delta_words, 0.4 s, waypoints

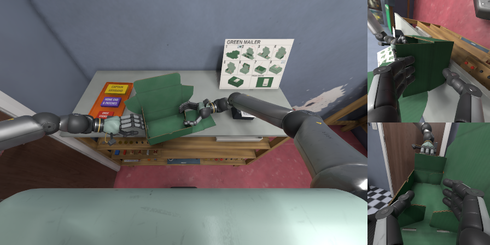R 1 558 405, -96 7 -28, -29 -22 93, 59, tips 0 -40 145, 23 37 147, 0 37 147, -23 37 147. L -223 543 318, 78 57 25, -55 82 -18, 59, tips 0 39 145, 23 -37 146, 0 -37 146, -23 -37 146. Base. Head 0 57. Camera 1466, 0 84 54, 100 0 0

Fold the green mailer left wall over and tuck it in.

R right 1 down 10 near 2 tipaway 0 open 2t500497500i500500500m500500500r500498500 L right 25 down 19 away 10 tipaway 0 close 6t500495500i500503500m500503500r500503500 B500500500
